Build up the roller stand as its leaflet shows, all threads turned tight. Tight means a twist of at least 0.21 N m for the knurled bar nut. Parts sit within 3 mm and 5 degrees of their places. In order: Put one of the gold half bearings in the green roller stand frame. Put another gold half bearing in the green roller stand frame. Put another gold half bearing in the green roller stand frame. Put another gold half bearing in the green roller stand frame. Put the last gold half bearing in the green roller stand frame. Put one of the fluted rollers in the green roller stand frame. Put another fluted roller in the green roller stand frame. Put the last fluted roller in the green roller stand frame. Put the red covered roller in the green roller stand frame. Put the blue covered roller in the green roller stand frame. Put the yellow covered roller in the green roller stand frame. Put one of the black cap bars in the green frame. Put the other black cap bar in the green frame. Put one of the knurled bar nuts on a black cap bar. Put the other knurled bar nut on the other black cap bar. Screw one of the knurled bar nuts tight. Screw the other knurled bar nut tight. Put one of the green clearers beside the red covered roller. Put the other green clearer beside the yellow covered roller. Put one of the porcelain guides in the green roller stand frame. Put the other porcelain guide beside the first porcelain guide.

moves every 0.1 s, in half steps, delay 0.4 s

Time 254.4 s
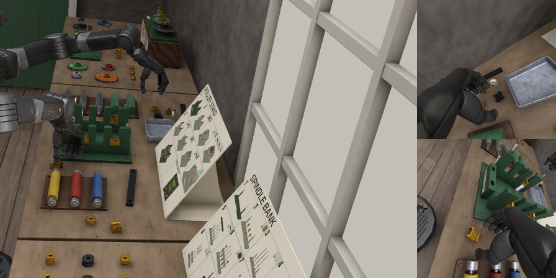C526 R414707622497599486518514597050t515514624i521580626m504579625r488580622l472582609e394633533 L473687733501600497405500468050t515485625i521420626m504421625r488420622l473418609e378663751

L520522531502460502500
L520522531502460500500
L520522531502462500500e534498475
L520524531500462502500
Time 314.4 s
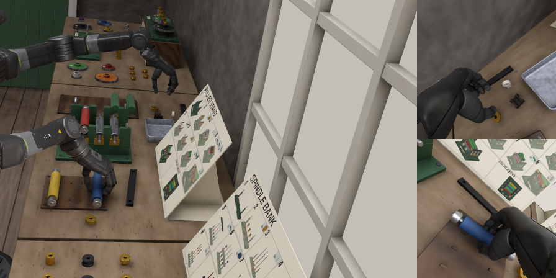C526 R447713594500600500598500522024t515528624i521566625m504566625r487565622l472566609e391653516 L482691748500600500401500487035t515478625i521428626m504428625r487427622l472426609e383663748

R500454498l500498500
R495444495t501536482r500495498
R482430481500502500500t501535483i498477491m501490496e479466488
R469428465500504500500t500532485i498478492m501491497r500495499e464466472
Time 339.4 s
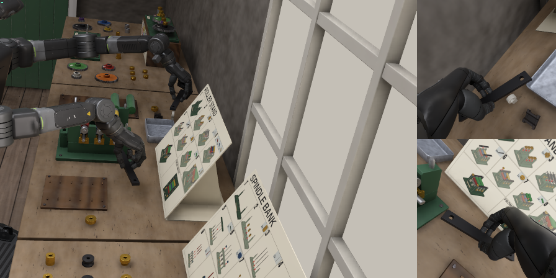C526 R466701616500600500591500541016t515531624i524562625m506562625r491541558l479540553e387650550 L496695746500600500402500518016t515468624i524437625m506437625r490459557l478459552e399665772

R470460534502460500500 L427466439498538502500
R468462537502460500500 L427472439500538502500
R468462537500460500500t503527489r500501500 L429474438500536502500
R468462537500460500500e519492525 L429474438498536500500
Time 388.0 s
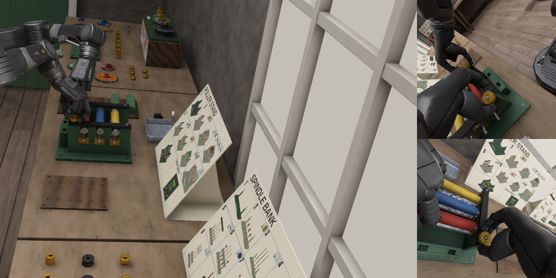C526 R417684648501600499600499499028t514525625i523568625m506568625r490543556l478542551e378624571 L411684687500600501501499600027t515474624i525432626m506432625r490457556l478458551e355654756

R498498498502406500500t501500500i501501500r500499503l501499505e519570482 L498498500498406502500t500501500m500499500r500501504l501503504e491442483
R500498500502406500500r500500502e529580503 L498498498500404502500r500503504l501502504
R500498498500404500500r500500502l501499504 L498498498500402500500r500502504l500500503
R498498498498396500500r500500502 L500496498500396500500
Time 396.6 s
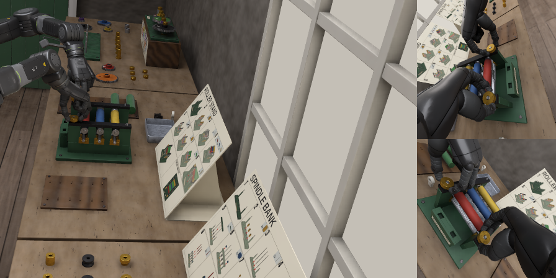C526 R417684648500600499587501550024t513527624i524565626m506565625r490542556l478541551e377630559 L411684686499600500450500587023t516472624i524434625m506435625r490458556l478458551e348649763

R498496500498550498500t504513497m500496499 L498496498500548502500
R498496500t505514496m500496498
Rt505515496
L498496498502502500500
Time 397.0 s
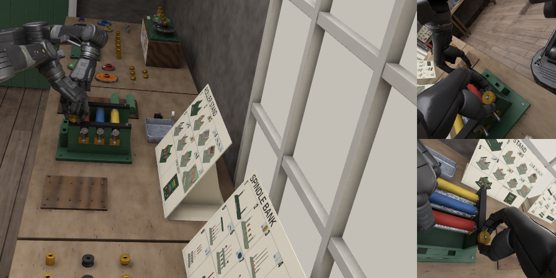C526 R417684648500600500596500473023t513527624i524565625m506565625r490543556l478541551e378620578 L411684687500600499528501596022t516471624i524434625m506434625r490457556l478458551e360656750

Rt504516496i499493498m500495498
Rt504517496i499492498
R498496500500498502500t502508498i500496499m500497499 L498498498500498500500t500495499i500503499m500503499
R498496500500494502500t500499500i500501500m499500500 L496498499500494498500t500499500i500499500m500501500
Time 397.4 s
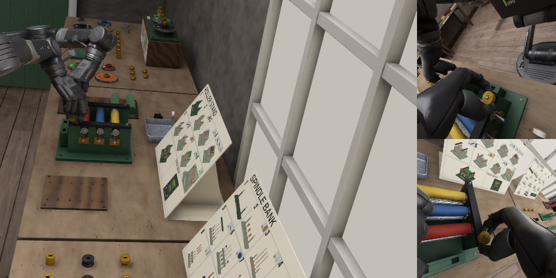C526 R417684648501600499588499453023t514527624i524565625m506565625r490543556l478541551e378618585 L411684687499600499547501588023t515471624i524434625m506434625r490457556l478458551e363656745

R498498500500468500500m500501500 L496498499500468498500t500501500m500499500e481496530
R498498500500428500500t500499500i500502500m500502500 L498498498500426500500t500501500i500498500m500498500
R496498499500398502500t500499500i500503500m501503500 L498498500500396500500t500501500i500497500m500497500e443488576
R498498498500388502500t500498500i500503500m500503500e494550395 L496498499500388500500t500502500i500497500m500497500
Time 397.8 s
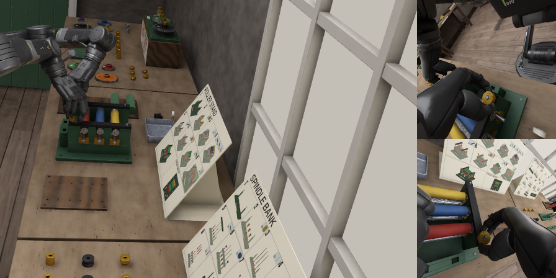C526 R417684648501600499588499453023t514527624i524565625m506565625r490543556l478541551e378618584 L411684687499600500547501588023t515472624i524434625m506434625r490457556l478458551e363656745

R498498498500388502500t500497500i500502500 L498498498500390500500t500503500m500497500e439460556
R498500498500396500500t500498500i500502500r500499502l500499501 L498496498498396500500m500499500r500500503l500501503
R500498498500402500500t501499500m500501500r500500503l501498503 L498496500498402500500r500501504e463444517
R500498498500406502500t501500500r500498505l501498505 L498498498498406500500r500502507l501502506
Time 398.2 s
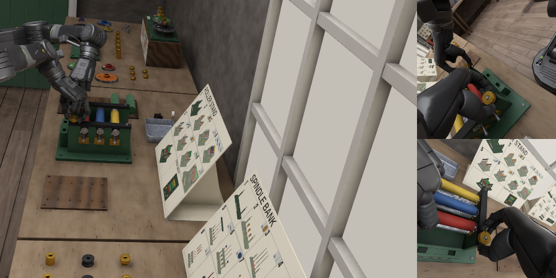C526 R417684648500600499600500495028t514525624i524567625m506568625r490543556l478541551e378622572 L411684687500600500504500600027t515474625i524432625m506431625r490457556l478458551e356654755

R500498500500408502500r500499503l500499503e521572480 L498498498500406500500
R500498500500408500500r500497504l500500502 L498498498500408500500r500500503l500500503
R500500498500404500500r500498504l500500502 L500498500500406500500r500500502l500500502
R498498498500402500500 L500496500500402500500r500500502e528450442
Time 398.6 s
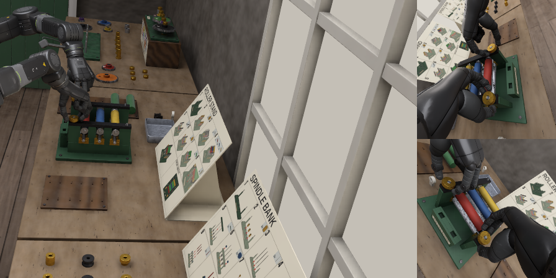C526 R417684648501600498576501566033t514523624i524570625m506570625r490543558l478540552e377633556 L411684686499600500435500576032t515477625i524429625m506429625r490458558l478459553e345645764

R496498501500396502500r500500502l501500502 L498498498500394500500
R498498500500388502500r500501502 L498496498500388500500r500500502l501500501e542450409
R498500500500384500500l500500502 L498498500500386500500e541454396
R498498500500396500500l500500502 L498498500500396500500e534462402
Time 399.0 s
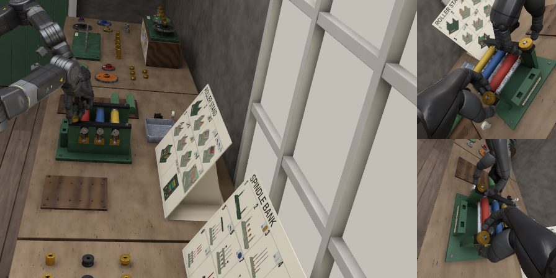C526 R417684648501600499518501598033t515523624i524570625m506570625r490540563l478539556e382646555 L411684686500600500402500519032t515477625i524429625m506429625r490459564l478460558e345634759

R496496501500440500500 L496498499500438502500
L496498499500478502500
R496498501498498498500
hold
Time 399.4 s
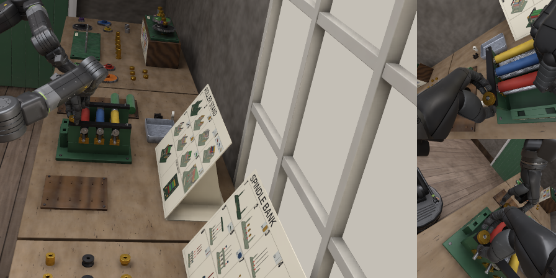C526 R417684648500600500443500582033t515523624i524570625m506570625r490540566l479539558e389653570 L411684686500600499417500444032t515477625i524429625m506429625r490459566l479461559e352624742

Rt500504500i500496500m500496500 Lt500495500i500504500m500504500
Rt500505500i500495500m500495500 Lt500494500i500505500m500505500
Rt500505500i500495500m500495500 L498498500i500505500m500505500
Rt500502500i500499500m500499500 Lt501494498i499502499m500502499r500500499
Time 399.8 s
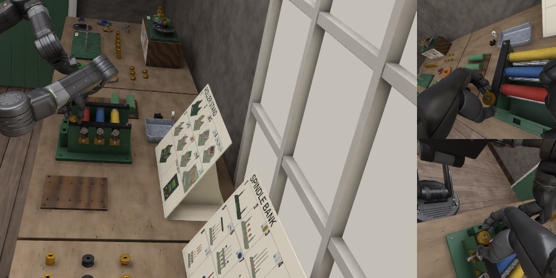C526 R417684648500600500424500565033t515523624i524570625m506570625r490540566l479539560e391653577 L411684686500600500436500423032t515477625i524429625m506429625r490459566l479461559e355621734

Rt501514496i499494498m500494497r500500498l500500498 Lt501486496i499505498m500505497r500500497l500500498
Rt503526491i498489496m500489495r500500497l501500497 Lt502481494i499508498m499507497
R498498500500514500500t503526491i498488496m499489495r500500497 L498496500500514500500t502480494i499509498m499508497r500500497l500500497
R498496500500556498500m499488496r500500497l501501497 L498496502500556500500t503478492i498510497m499509496r500500497
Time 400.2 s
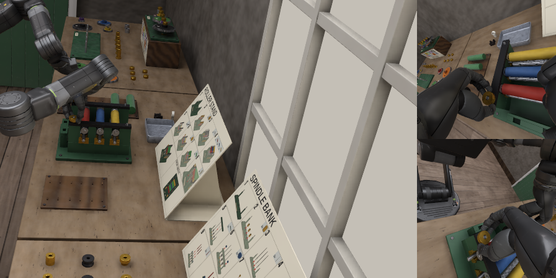C526 R417684648500600499424501565026t515526625i524566626m506566625r490540566l479539560e391653578 L411684686500600500435500424025t515473625i524433626m506433626r490459566l479461559e355621734

R498496500500594498500t502523492r500500497 L498498502500594498500t503479493i498509497r500500497l501499498e465522584
R498496502502612498500t502522493m500490497r500500497l500500498 L498496502500612498500t502478493i498510497m500510497r500500497l501499498
R498496502502614498500t502520493i499490497r500500497l500500498e460474416 L498496502500616498500i499511497r500500497l500499498e459546593
R498496502502608498500t502518495i499491498m500492497l500500498e460454438 L500496502498608498500t500478493l500500498
R498496502502600500500t502516495i499492498m500493497r500501497l500501498e464446458 L500496500498600498500t499480494i499510498m501508497r500499497l500500498
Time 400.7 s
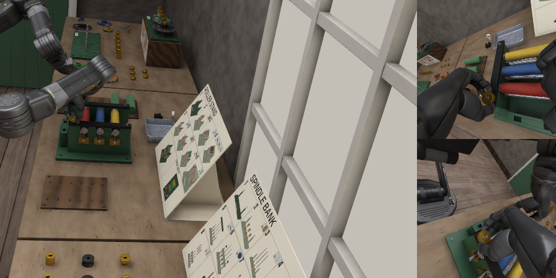C526 R417684648500600499436501577022t515529624i524565625m506565624r490540563l479539556e390653573 L410685686499600500423499436022t515471624i524435625m505434624r490459562l479460556e353622739

R498496500504596499500t502514496i499494499m500494498l500501498 L500496500500596500500t499482495i499509498m501507497l500499498
R498496500502594500500t502513496m500495498e478440500 L500496500500594498500t499484495i499507498m501506498
R498498500502594500500t502512497i499495499r499501499l500501499 L498496500500594498500t499486496i499506498m500505498r499499499l500499499e516580519
R498498502502596500500 L498496500500596498500t499487497i499504499m500504499
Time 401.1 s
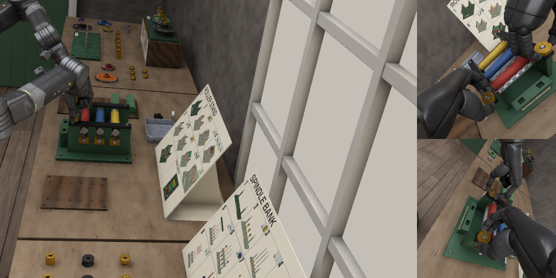C526 R417684648501600498509502600022t514528624i524565625m506565625r490540559l479540553e382647556 L410684686499600500400499509021t516471624i524435625m505435625r490459559l479459553e345631757

R500498502500598500500r500501499 L498498500500598500500t499489497r500499499
R500496500500606500500t503513497r500501499 L500498500500606500500r500499499
R498496500500612498500e510446596 L500498498500612500500t498490497m500504498
R498498500500618498500 L498498498500616500500
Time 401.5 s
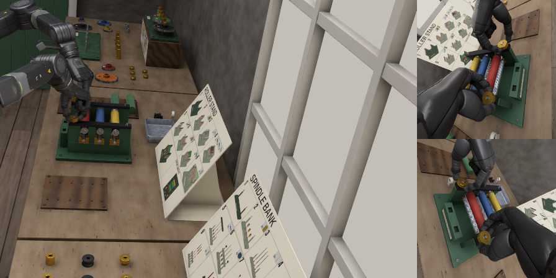C526 R417684648500600499570500572023t514528624i524565625m506565625r490541557l478541551e377635555 L410684686500600500429500570022t515472624i524435625m506435625r490458557l478458551e345644764

R498496500500614500500e509464612 L498496498500612500500e565508412
R498496500500576500500 L498496498500578500500t498489497i499506498m500505498
R498496500498532500500 Lt498487497i499507498m500506498
Li498508498
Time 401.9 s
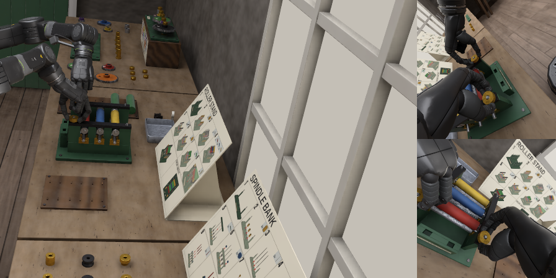C526 R417684648500600500600500506023t514527624i524564625m506565625r490542556l478542551e378625568 L411684687500600500494500600023t516472624i524434626m506434625r490457556l478458551e354654757

L495496497t499486496m500507498
Rt503510498i499496499m500496499 Lt500489497i499506498m500505498
R498498500500496500500t501504499i500499499m500498499 L498496498502498502500t500496499i500502499m500502499
R498498500500488500500t500499500i500501500m500501500 L498496498502490502500t501500500i501499500m500499500
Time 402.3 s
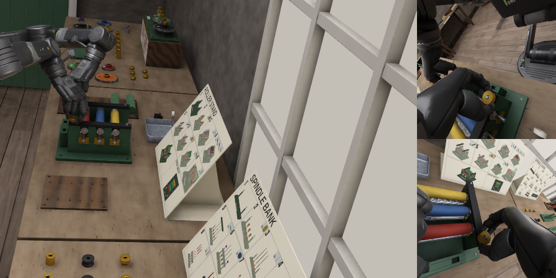C526 R417684648501600500588499453023t513527624i524564625m506565625r490542556l478542551e379620584 L411684687500600498547501588022t515471624i524434625m506434625r490457556l478458551e363656746

R498498500500454500500t500499500i500501500 L498496500502454500500t500501500i500498500m500498500
R498498500500414500500t500498500i500502500m500502500e495524418 L498496500502412498500t500501500i500498500m500498500e452492568
R497498496500392500500t500498500i500503500m500502500 L496498501500390500500t500501500i500497500m500497500
R497498496500386500500t500497500i500504500m500503500e491548398 L496498499500386500500t500503500i500497500m500497500e439474567
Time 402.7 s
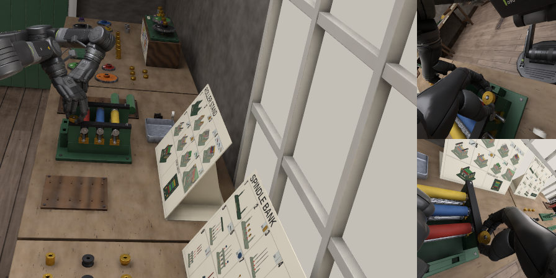C526 R417684648501600499589499454023t513527624i524565625m506566625r490542556l478542551e379620584 L411684687500600499546501589023t514472624i524434625m506434625r490457556l478458551e363656746

R497500496498392502500t500498500i500504500r500499502l500499501 L498498498500392498500m500498500r500501501l500501501e442458550
R498498498500398500500t501499500r500499504l501498503 L500498498500400498500r500503503l500500503e453442529
R500498498500404500500l501498505 L498498500498404500500t501501500r500502506l500501504
R500498498500406502500t501500500m501501500r500499506 L498498500498408500500i499500500r500501504
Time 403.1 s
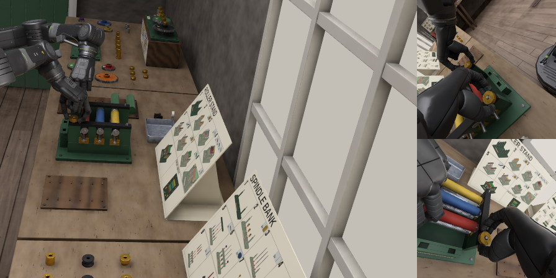C526 R417684648501600499600499504028t513524624i524567625m506568625r490542556l478542551e378624569 L411684687500600501496499600027t514474625i524431625m506431625r490457556l478458551e355654757

R500498500500408502500t501500500e522576490 L498498498500408498500r500500503l501502505
R500498500500406500500r500499505l500500502 L498498498500404500500r500500502l501502503
R500500498500402500500r500500502 L498496498500400500500r500500502l501501503
R498500498500394500500r500500502l500500502 L498498500500394500500r500500502e532448433
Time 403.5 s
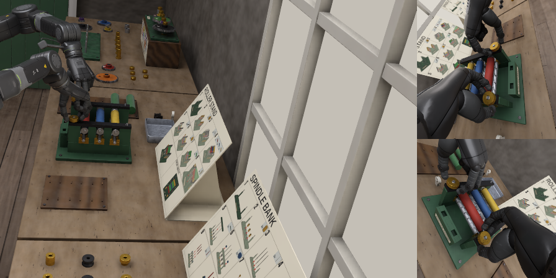C526 R417684648501600499571500571033t514523624i524571625m506570625r490541559l479540554e377635555 L411684687500600501429499571032t514476625i524429625m506429625r490460559l478459554e345644764

R498500500500388500500 L500498500500390500500r500500502
R498498500500384500500l500500502 L500496500500386500500r500500502l500500501e542454402
R496498503498386500500 L498498498500386500500r500500502e537456397
R496496503498418500500 L496496499502418500500
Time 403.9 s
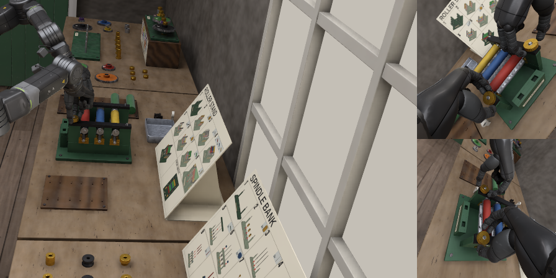C526 R417684648501600499511501599034t515523624i524571625m507571625r490540565l478539557e382648556 L410684687499600500401499510032t515477624i523429625m506429625r490460563l479461558e346633758

R496496501500462500500 L496496499502462500500
hold
hold
Rt500501500i500499500m500499500 Lt500498500i500501500m500501500
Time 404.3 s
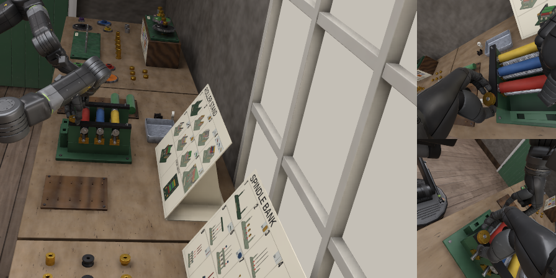C526 R417685648500600500436501576034t515523624i524571625m507571625r490540566l478539559e390654573 L411685687500600499423500436032t515477625i523429625m506429625r490460565l479461560e353623739

Rt500505500i500495500m500495500 L498498500t500495500i500505500m500505500
Lt500495500
Rt500504500i500495500m500495500 Lt500499500i500505500m500505500
Rt500501500 Li500505500m500504500
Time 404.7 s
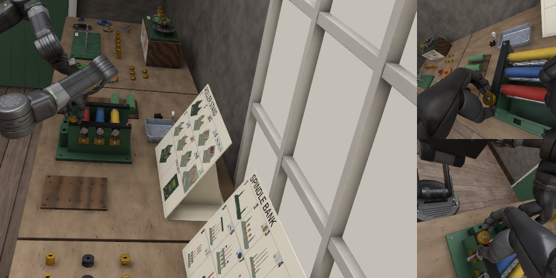C526 R417684648500600500424500565034t515523624i524571625m507571625r490540566l478539560e391654578 L411684686500600500435500424032t515477625i523429625m506429625r490460566l479461560e355622735

Rt502519495i498491498m499491497r500500498l501500499 Lt501488497i500504499m500505498r500500499l500500499
Rt504534486i497484494m499485492r500500497l501500497 Lt502472491i499510497m500511495r500500497l501500497
Rt505539482i497482493m499483491r500500497 Lt504463484i498515494m499515492
Rt505536484i497481493m499483492r500500497l501500497 Lt503467487i498514495m499514494r500500497l501499497
R496496503500526498500t505534486i498482494m499483493r500500497 L498496502500524500500r500500497
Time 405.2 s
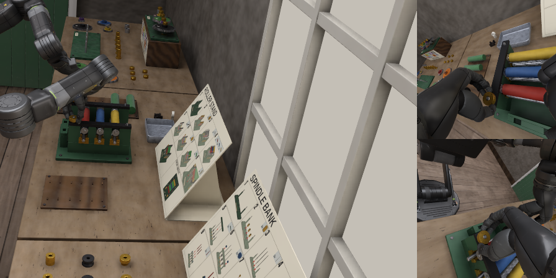C526 R417684648500600500424500565025t515526624i524566626m507566626r490540566l478539560e391654578 L411684687500600500435500424025t515475625i524435626m506435626r490460566l479461560e355622735

R496496503500560498500t504531487i498483494m499484494r500500497l500500498 L498496502500560500500t502470488r500500497l500500498
R498496500500582498500t504529488i498485495m500486494r500500497l500500498e476494425 L498498502498582500500t501472490i498513496m501512495r500500497l500500498e469518571
R498496500502588500500t504526490i497487496m500488495l500500498 L500498500498590500500t499474491i498512496m501510496r500500497l500500498
R498496500502590500500t503523492i497489497m500490496r500501497l500501498 L500496500500592500500t496475491m501509496l500499498
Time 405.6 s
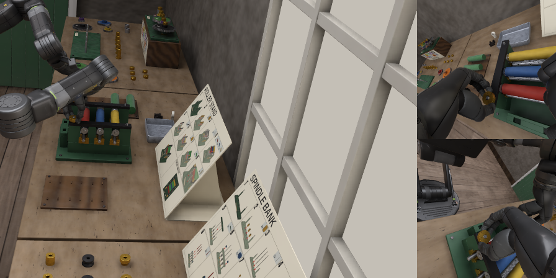C526 R417684648500600500425501566021t514529624i524565625m506564624r490540562l479539556e392654578 L411684686500600500434500425021t516471624i524436625m505436625r490460562l479460556e355622735

R498496500502590500500t503521493i498490497l500501498e469474443 L498498500500590498500t493477493i498511497m500509497r500499498l500499498e468540569
R498496502502574500500t503520494i498490497m500491497 L498496498498574498500t492478493m500507497l500499498
R498496502502550500500r499501499l500501499 L498496498498550498500t491479493i499511497m501506498
R498496500502534500500i498491498m500492497 L500498498500536500500t490481494r499499499l500499499
